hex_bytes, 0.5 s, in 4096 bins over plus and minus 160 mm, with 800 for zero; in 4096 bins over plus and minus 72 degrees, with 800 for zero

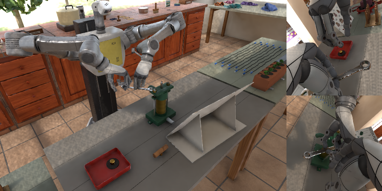R -129 503 796, 3 100 -2, 94 -2 35, 30, tips 15 28 134, 25 74 135, 7 74 135, -11 43 71. L -51 547 860, -21 98 -6, 18 10 98, 0, tips 18 -38 122, 20 -61 123, 7 -48 68, -11 -46 61. Base. Camera 765, -2 57 82, 100 3 0

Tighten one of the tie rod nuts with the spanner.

A4271E8297C57B05C3B7A8008008008008008008008008008008008007B57F481A8037FF7E4FFF800800800800800800800800800800800800800800800
